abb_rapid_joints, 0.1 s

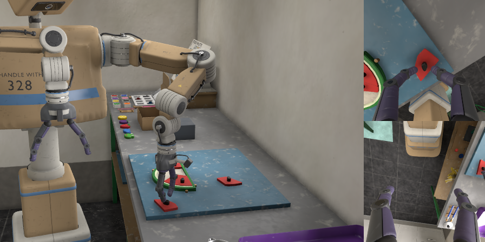R joints 108 -15 -96 74 -84 19 90, 346 23 250, 0 0 -100, 0 100 0, 126, tips 0 -74 146, 0 74 147. L joints 84 52 -113 110 -66 -13 -80, 319 343 58, 0 0 -100, 69 -72 0, 28, tips 0 22 146, 0 -22 147. Torso joints 588. Base. Camera 1545 -97 693, -89 35 -29, 37 93 1
T_ROB_R: MoveAbsJ [108.3,-15.3,-96.3,74.2,-83.9,19.4,89.6], vmax, fine, tool0;
T_ROB_R: g_MoveTo 126.1;
T_ROB_R: Set_thumb [0.0,-74.4,146.1];
T_ROB_R: Set_index [0.0,73.6,146.7];
T_ROB_L: MoveAbsJ [84.5,51.8,-112.5,110.3,-65.6,-12.9,-79.6], vmax, fine, tool0;
T_ROB_L: g_MoveTo 27.7;
T_ROB_L: Set_thumb [0.0,22.4,145.7];
T_ROB_L: Set_index [0.0,-21.9,146.8];
Set_torso [588.2];
Set_base [0.0,0.0,0.0];

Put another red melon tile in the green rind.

T_ROB_L: MoveAbsJ [82.5,51.3,-112.9,108.5,-63.7,-14.0,-81.0], vmax, fine, tool0;
T_ROB_L: g_MoveTo 19.2;
T_ROB_L: Set_thumb [0.0,18.3,146.7];
T_ROB_L: Set_index [0.0,-17.6,146.8];
Set_base [0.0,0.1,0.0];
